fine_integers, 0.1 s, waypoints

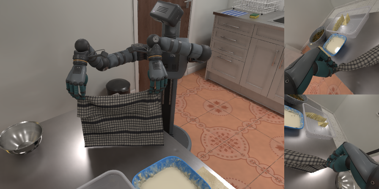R 584 -354 288, 9 -3 -100, 99 7 9, 0, tips 15 36 125, 21 50 126, 4 51 126, -12 47 122, -28 49 109. L 498 -55 288, 2 -3 -100, -95 -30 -1, 0, tips 13 -39 125, 25 -46 124, 3 -51 126, -12 -47 122, -28 -49 109. Camera 1356 23 832, -83 -12 -55, -14 99 -1
58429,-35354,28819,20826,22333,661,0,1540,3627,12540,2112,5010,12554,392,5123,12579,-1242,4731,12205,-2795,4891,10933,49799,-5461,28760,25272,-18445,479,0,1343,-3857,12490,2515,-4552,12399,287,-5093,12576,-1246,-4731,12196,-2753,-4895,10934

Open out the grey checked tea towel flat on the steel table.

64028,-31736,32272,17263,23298,1438,0,1793,6327,11438,1936,3523,11930,453,4425,12242,-1241,4765,12202,-2769,4965,10932,47056,-5269,32169,26927,-14920,1246,0,1752,-6416,11460,1895,-3517,11931,412,-4362,12238,-1245,-4763,12192,-2768,-4969,10932
